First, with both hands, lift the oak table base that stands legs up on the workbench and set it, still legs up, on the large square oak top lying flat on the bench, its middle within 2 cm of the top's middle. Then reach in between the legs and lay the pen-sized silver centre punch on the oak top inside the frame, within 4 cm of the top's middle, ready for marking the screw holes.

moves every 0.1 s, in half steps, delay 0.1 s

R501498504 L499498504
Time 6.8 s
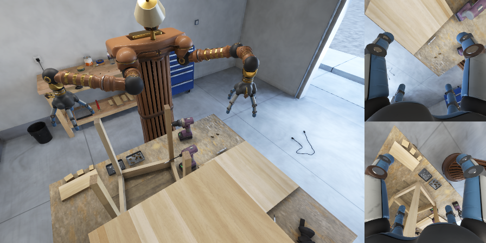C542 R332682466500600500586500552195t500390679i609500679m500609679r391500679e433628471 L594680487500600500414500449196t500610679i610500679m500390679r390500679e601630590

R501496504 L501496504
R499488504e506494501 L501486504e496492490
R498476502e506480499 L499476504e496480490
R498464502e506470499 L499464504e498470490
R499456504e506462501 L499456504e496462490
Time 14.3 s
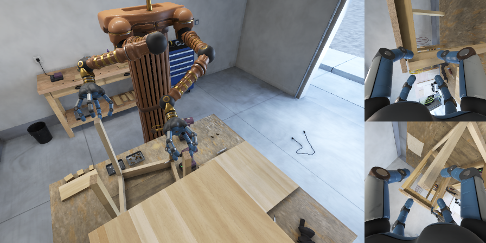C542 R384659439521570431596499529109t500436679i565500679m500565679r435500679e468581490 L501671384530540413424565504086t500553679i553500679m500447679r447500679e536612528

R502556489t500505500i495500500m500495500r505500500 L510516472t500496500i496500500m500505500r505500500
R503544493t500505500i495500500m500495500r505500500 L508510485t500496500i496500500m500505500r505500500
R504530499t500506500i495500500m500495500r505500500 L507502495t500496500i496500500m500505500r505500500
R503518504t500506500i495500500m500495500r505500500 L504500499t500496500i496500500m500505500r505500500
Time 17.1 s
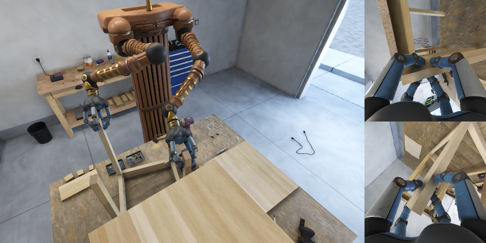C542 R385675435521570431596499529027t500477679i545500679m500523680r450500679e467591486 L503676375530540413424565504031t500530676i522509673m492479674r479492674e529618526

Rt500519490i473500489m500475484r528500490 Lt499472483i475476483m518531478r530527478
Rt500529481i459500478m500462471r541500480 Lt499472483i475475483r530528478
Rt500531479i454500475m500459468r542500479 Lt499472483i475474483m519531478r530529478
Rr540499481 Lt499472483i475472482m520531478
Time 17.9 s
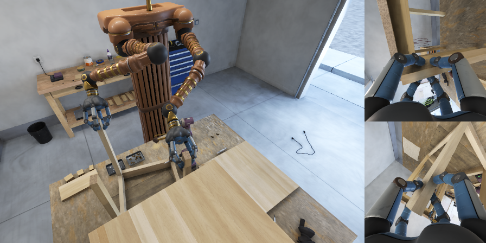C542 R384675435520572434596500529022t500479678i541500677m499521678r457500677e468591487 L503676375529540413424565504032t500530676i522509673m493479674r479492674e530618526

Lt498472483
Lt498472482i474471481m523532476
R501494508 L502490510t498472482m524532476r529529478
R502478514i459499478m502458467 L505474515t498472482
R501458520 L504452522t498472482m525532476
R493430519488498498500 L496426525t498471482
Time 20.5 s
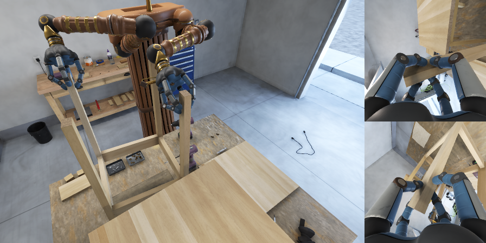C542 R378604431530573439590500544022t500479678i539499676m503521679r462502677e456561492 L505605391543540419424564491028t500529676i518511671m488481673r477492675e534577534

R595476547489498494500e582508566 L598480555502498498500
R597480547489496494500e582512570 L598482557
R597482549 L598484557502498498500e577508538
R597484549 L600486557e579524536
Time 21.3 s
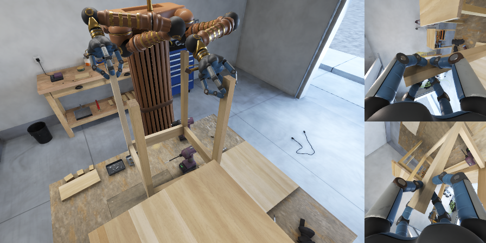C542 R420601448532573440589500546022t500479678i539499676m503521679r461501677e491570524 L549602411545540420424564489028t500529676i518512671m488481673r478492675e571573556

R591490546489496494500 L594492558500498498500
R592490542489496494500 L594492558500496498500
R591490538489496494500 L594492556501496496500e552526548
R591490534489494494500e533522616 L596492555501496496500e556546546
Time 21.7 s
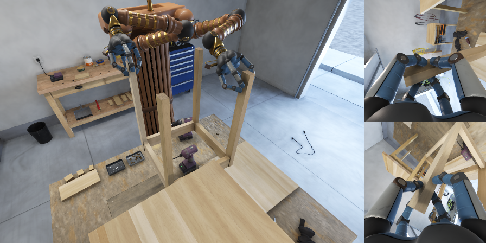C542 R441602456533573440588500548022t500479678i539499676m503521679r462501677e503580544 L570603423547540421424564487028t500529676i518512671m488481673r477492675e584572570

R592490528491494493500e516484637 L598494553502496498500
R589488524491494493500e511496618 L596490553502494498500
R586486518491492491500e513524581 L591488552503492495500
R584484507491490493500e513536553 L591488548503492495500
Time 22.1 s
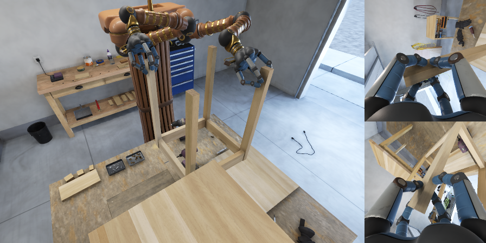C542 R463603461536574442585500552022t500479678i539499676m503521679r462501677e507581569 L593603433550541424425564484028t500529676i517512671m487481673r477492675e596577583

R582484495491490493500e508530539 L590488542504490497500
R579486485491488491500e508526523 L587486537504488497500
R576484482491488491500e506522513 L582486533503490495500
R568484479491488491500e505514507 L574486529503490495500
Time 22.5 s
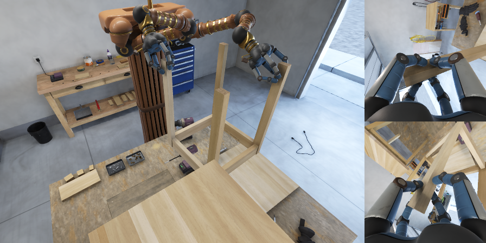C542 R483602459540574447581499559022t500479678i539500676m503521679r461501677e509586577 L615603441557542429427565480028t500529676i517512671m488481673r477492675e600577593

R560484480489490492500e503510504 L565488526502490498500
R548486482488492490500e504514499 L552488522502492498500
R538488486491492491500e505516495 L542490520503494495500
R528488487491494491500e503510493 L529490514503494495500
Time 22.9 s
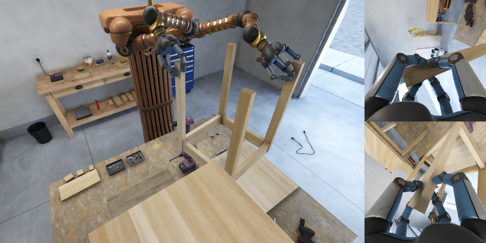C542 R498602453544574449576499565022t500479678i539499676m503521679r462501677e509587577 L631603445561543433428565475028t500529676i517511671m487481673r477492675e602578597

R519488491e504512497 L520490509
R504486499e502508500 L505490507
Re500504502
R487484508491500491500
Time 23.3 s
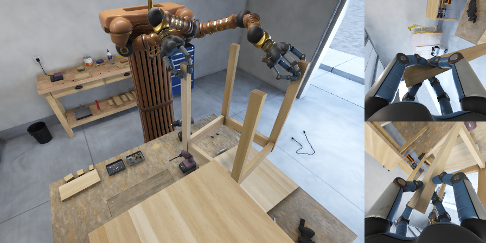C542 R504603450545574451575499566022t500479678i539499676m503521679r462502677e509588575 L637604446563543435429565474028t500529676i517511671m487481673r477492675e603578597

hold
hold
hold
R510490498492498491500 L509492509504498497500
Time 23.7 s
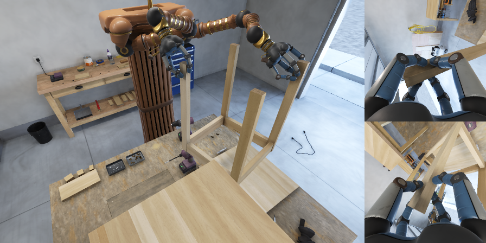C542 R503602450545574450575499567022t500479678i539499676m503521679r462502677e509587575 L636604446563542435429565474028t500529676i517511671m487481673r477492675e603578597

R527494490492496491500 L528496510504496497500
R542502481492494491500 L542502509503496495500
R551508480491494491500 L552510508503496495500
R560518480491496491500 L561520500504496497500
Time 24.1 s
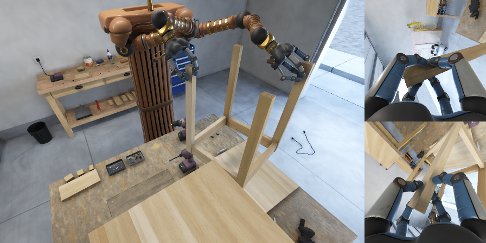C542 R511605446547575453572498569022t500479678i539499676m503521679r461501677e509588574 L645606447565543438430566472028t500529676i517511671m487481673r477492675e603580597

R564528484 L564530494
R563538490490502489500 L563542488503502495500
R559546501490504489500 L558550483503506495500
R550552510492508491500 L549556478503508495500
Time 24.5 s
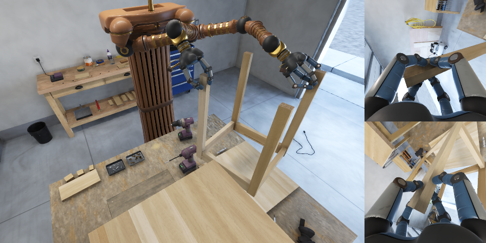C542 R528615442547574453572498570022t500480678i539499676m503521679r462502677e511595573 L661616443566544439430566472028t500529676i517511671m487481673r477492675e604587593

R543556517492510491500 L543558475501510496500
R538560522491510491500 L536564474501512496500
R532564525491512491500 L530566475503512495500
R526564524491512491500 L523568478504512497500
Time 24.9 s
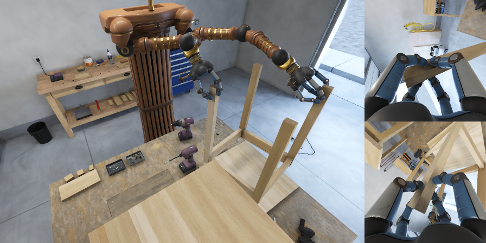C542 R540632444544574450576498565022t500480678i539500676m503521679r462501677e512606580 L673633436561544434428566477028t500529676i517511671m487481673r477492675e603598587

R520564523491510491500 L517568479501512496500
R513560520491510491500 L510564484501510496500
R507554519491508493500e493572521 L502558489501508496500
R499546518491506493500e492568515 L495548495501506496500
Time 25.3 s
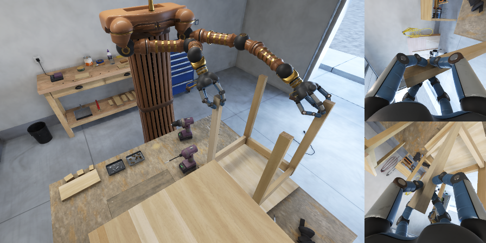C542 R547649447541574447581498559022t500480678i539499676m503521679r462502677e511618588 L679650430556544430427566482028t500529676i517511671m487482673r477492675e601610580

R495540517491506491500e492554515 L492544499503506495500
R492530513e492544515 L488534504
R490524512e493540507 L489528508
R489514508e494534503 L487520510
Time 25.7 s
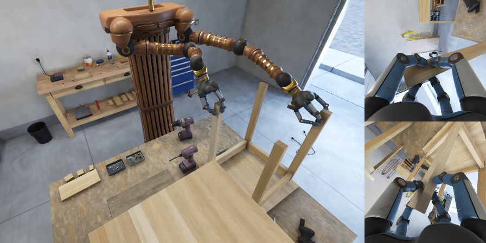C542 R548661449539574446582498557022t500480678i539500676m503521679r461502677e510628591 L680662427554544429427566485028t500529676i517511671m487482673r477492675e598617576

R487512506e494534503 L485516508502502498500
R486504498e497528492 L484510503
R485500492e498524486 L485504496
R486500486e498524486 L485504492
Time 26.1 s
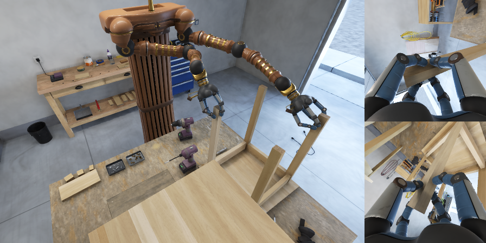C542 R548666448539575446582498557022t500480678i538500676m502521679r461501677e510631591 L679667426554544428426566485028t500529676i517512671m487481673r477492675e597621574

R486500486e498524486 L485506492
R486504490i461500479e496528490 L486508498
R485506496e494534499 L485510505
R488508498487502494500e494534499 L485510507
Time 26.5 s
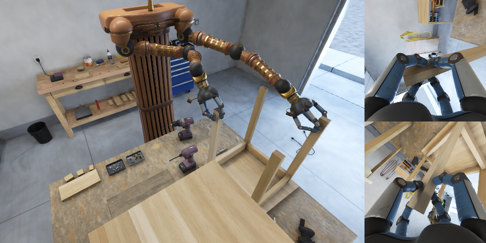C542 R548668446539575447582497557022t500480678i538501675m501522679r460501678e510631587 L679669423554544428426566485028t500529676i517511671m487481673r478491675e593623568

Rt500528481i463499481e494532503
hold
Lt500476486m512531478
R489518494t500522487i471499487m500467478r530499485 L488514504502500500500t500482490i482492488m509525484r526508484
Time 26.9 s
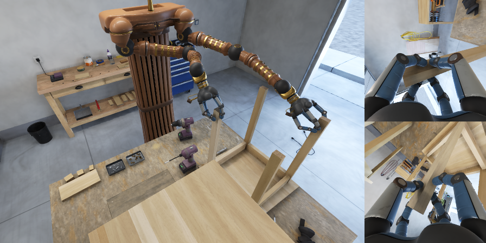C542 R548668446539575446582498557022t500480677i537501675m501522679r459501678e510632587 L679670423554543428427566484028t500528676i517510671m488480674r478490675e591624566

R489516496t500508496i490500497m500488494r511500496 L488512504t500494497i493497497m503509496r510503496
R491514495t500499500i500500501m501500500r501500500 L488510504t500501500i501500500m500500501r499500500
R493512497t500498500i502500501m501501500r500499500 L490508504t500501500m500499500
R493508497t500498500i503499501m500500499r500499499 L493506505t500502500i502500500m501499499r499501499
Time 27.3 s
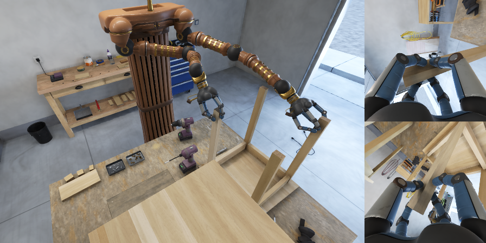C542 R547668446540573445583498556026t500479678i537502675m501525680r456502679e510633587 L679670423554543428427566484032t500529676i518511672m487478675r475489676e590624565

R494506499t500497500i503499500m500500499r500499499 L491502506t500502500i503500500m501499499r499501499
R494504501t500492500i506499501m500505499r496499499 L491498506t500507500i510498502m503493500r493503500
R494502503t500481501i515499503m499518499r488499500 L491494508t500516502i520494505m508480503r482505502
Rt500478501i524499503m499525499r483499501 L491490508t500522502i525492506m511472504r475508503
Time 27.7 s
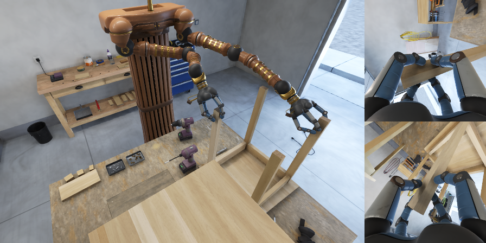C542 R548668445541571443583498556036t500473678i544501676m501528679r454501678e509635588 L679671423554544428427566485042t500534676i525510673m489473675r471491675e590624565

R493502505t500478501i524499502m499524500r482499501 Lt500516502i522493505m508479503r481507503
Rt500486500i513500500m500514500r489499500 Lt500506501i514495503m505489502
Ri503500500r496500500
Ri497500500r502500500 Li504499500
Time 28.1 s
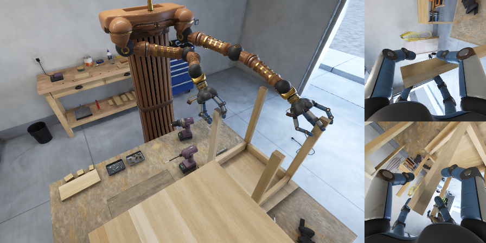C542 R548668446541571442583498556086t500448679i567500678m500553679r436500679e509635589 L679670423554544428427566485084t500552679i549501679m499449679r449499679e591624565

Ri496500500r504500500 Lr499501500
R496498501i495500500r504500500
R494498499i495500500r504500500 L489496506
R492498499i495500500r505500500 Li500499500
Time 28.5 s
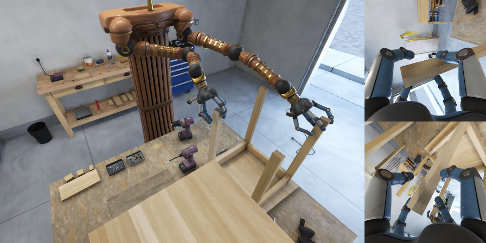C542 R548669446541571442583498556088t500447679i563500678m500554678r439500679e509635590 L679670423554544428427566485084t500552679i552501678m499448679r448500679e590624565

R492498499i495500500r505500500 L491496508
Ri495500500r505500500
Ri495500500
Ri496500500
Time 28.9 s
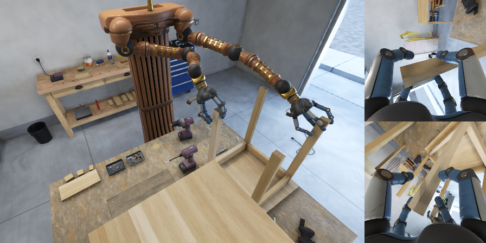C542 R547669445541571442583498556088t500447679i557500678m500554678r445500679e509635589 L679670423554544428427566485084t500552679i552500678m499448679r448500679e590624565

R494494501 L487494510t500496500i498500500m501504500r503500500
R494480503 L478486524t500495500i496500500m501505500r505500500
R492464503 L466480542
R490450504 L457478558502498502500t500499500i500500501m500501500r500500501
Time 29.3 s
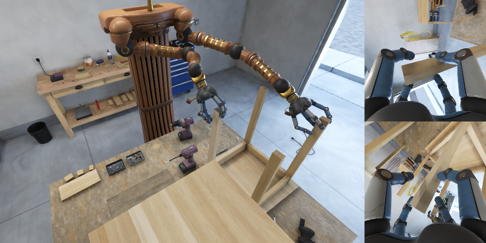C542 R547666445541571442583498556088t500447679i554500678m500554678r446500679e509634589 L677668425555544428427567485076t500548679i549500678m500452679r452500679e594622569

R486440502 L447480563507498503500t500494498i493500498m500508497r507500498
R479428493 L434490565511496506500t500499500i498500500m500501500r501500500
R471420482 L419508564518494511500
R463422472502500500500 L411528553525492516500r498500501
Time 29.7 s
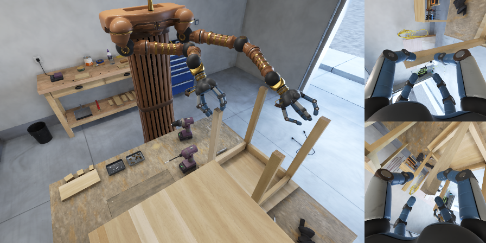C542 R543650444541571442583498556088t500447678i554500678m500554678r446500679e511624586 L664666441555551434425565487071t500545679i546500678m500455679r454500678e606615590

R458432464 L411548539529490520500
R455448461 L414562530531490519500
R455460459 L413566526531492519500
R457468462 L412562530527496518500
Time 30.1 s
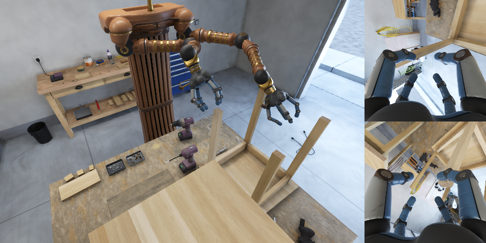C542 R534638435541571443583498556088t500447678i554500678m500554678r446500679e512614577 L645679449551570450417556494072t500546679i546500679m500454679r454500679e605612588

R458476466502498500500 L411558537523498517500
R457482471 L412554543521500517500
R456486469500500500500 L410550545521502517500
R458490468 L408548547519502515500
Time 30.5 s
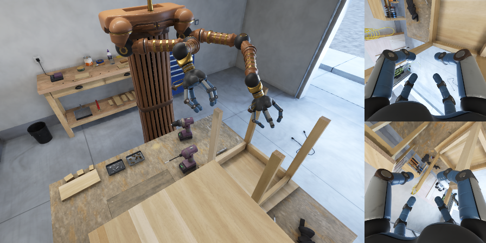C542 R527634429541572444582498557088t500447678i554500678m500554678r446500679e512610570 L629690456544580460412548501072t500546679i546500679m500454679r454500679e605613587

R458492468 L409548549517502516500
R459494470 L413548551517504516500
R461496474 L416546554515504518500
R462496476 L417546560515504518500
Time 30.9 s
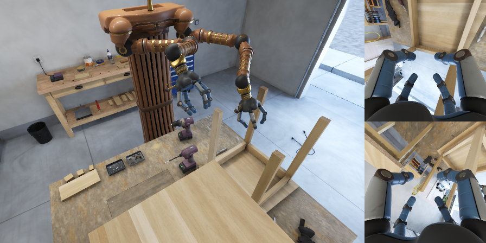C542 R519633422541572444582498557088t500447678i554500678m500554678r446500679e512608561 L610701467534589468408538508072t500546679i546500679m500454679r454500679e606614589

R462496478 L419546564515506516500e504532510
R462498480 L423550565517504516500
R465498481 L426552567517504518500
R467498481e494508464 L429558564515504518500
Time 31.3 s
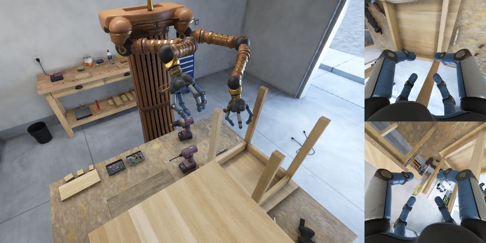C542 R512633417541572444582498557088t500447678i554500678m500554678r446500679e511606555 L594712481523595477405526514072t500546679i546500679m500454679r454500679e607619594

R469498483e492504465 L435564561515504516500
R469500485e493502471 L446568553514504514500
R474500488 L456568544512502512500
R480496491500502500500 L471560531510502511500
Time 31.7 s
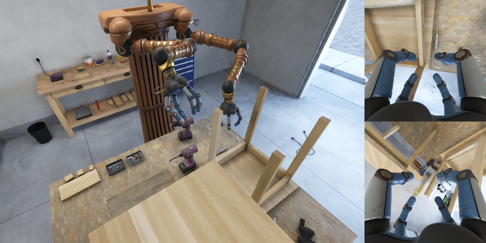C542 R506633413541572444582498557088t500447678i554500678m500554678r446500679e509607549 L581726493512598486403514519072t500546679i546500679m500454679r454500679e608627597

R483500497 L480562524508502509500
R488498498 L488548512505500505500
L491536508
R494498501 L494520501
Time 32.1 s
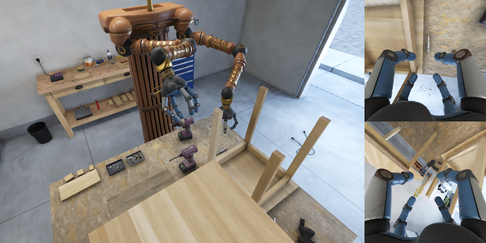C542 R504633411540572444583498556088t500447678i554500678m500554678r446500679e509606547 L578738497506599491402508520072t500546679i546500679m500454679r454500679e607634597

hold
L496498501
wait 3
L496498501
L494498499
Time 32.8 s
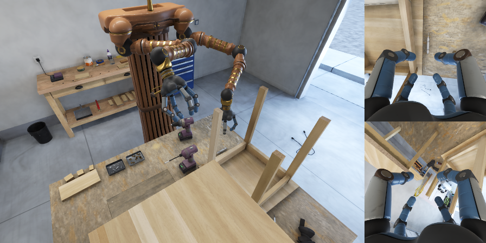C542 R504633411540572444583498556088t500447678i554500678m500554678r446500679e509606547 L577740497506599491402508520072t500546679i546500679m500454679r454500679e606636597

hold
hold
hold
R496500501 L496500501
R496510501e499514492 L496508501e495518495
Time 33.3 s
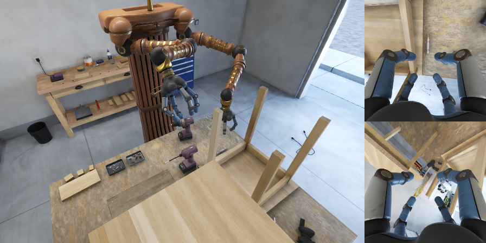C542 R504633411540572444583498556088t500447678i554500678m500554678r446500679e509606547 L577740497506599491402508520072t500546679i546500679m500454679r454500679e606636596

R496522501e499526492 L496522501e495530495
R494534501e499536494 L496534501e497538492
R496544501e499544494 L496542501e497546492
R496546501e499548494 L496546503e497548494
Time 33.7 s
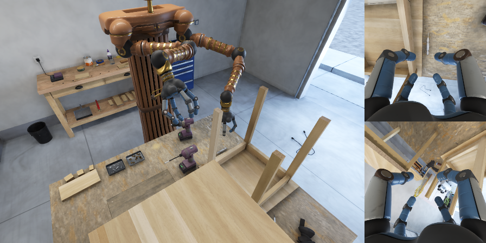C542 R504638411540572444583498556088t500447678i554500678m500554678r446500679e509610547 L577745497506599491402508520072t500546679i546500679m500454679r454500679e606641596

R496544503e499546494 L498544502e497546494
R494540503e499544494 L498538502e497546494
R496538503e499544492 L496536503e497546494
R496538501e499544492 L496538501e497546492
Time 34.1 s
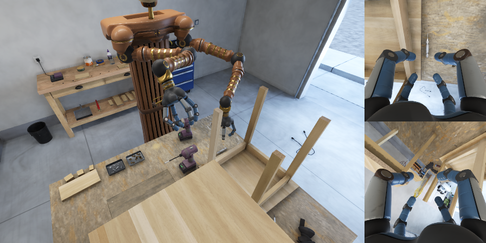C542 R504648411540572444583498556088t500447678i554500678m500554678r446500679e509620547 L577756497506599491402508520072t500546679i546500679m500454679r454500679e606650596

R496540501e499546492 L496540501e497546492
R494542501e499546492 L496540501e497546492
R496540501e499546492 L496540501e497546494
R496542501e499546492 L498542500e497546494
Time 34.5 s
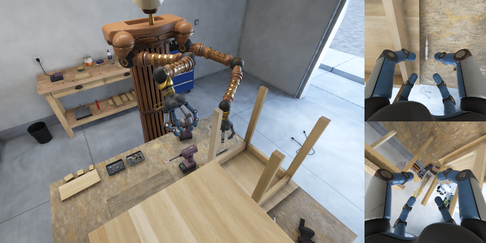C542 R504657411540572444583498556088t500447678i554500678m500554678r446500679e509629547 L577765497506599491402508520072t500546679i546500679m500454679r454500679e606660596

R496540503e499544494 L498540502e497546494
R496538503e499544494 L496538503e497546494
R496538503e499544492 L496538501e497546494
R494540501e499544492 L496538501e497546492
